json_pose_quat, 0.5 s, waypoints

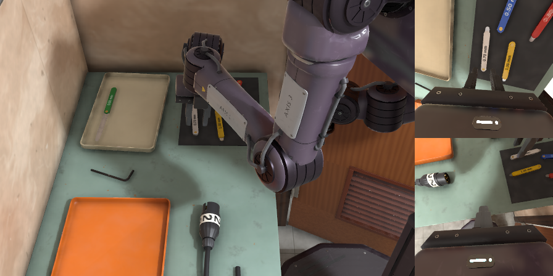R 224 179 66, 33 47 -82, 82 -57 0, 0. L 426 263 42, 5 11 -99, -41 -90 -13, 28. Base. Camera -348 613 895, 61 -30 -73, -46 -89 -3
{"right": {"position": [0.224, 0.179, 0.066], "rotation": [0.140, -0.845, -0.443, -0.266], "gripper": 0.000}, "left": {"position": [0.426, 0.263, 0.042], "rotation": [0.061, -0.976, 0.210, -0.015], "gripper": 0.028}, "base": [0.000, 0.000, 0.000]}

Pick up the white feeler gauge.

{"left": {"position": [0.437, 0.265, 0.036], "rotation": [0.061, -0.976, 0.208, -0.014]}, "base": [0.000, 0.000, -0.001]}
